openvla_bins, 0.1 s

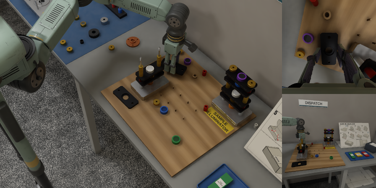R 129 -120 1424, 1 60 80, -50 70 -52, 47. Base. Camera 1909, -1 -60 -80

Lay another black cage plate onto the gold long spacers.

127 118 114 128 122 119 80 128 128 128
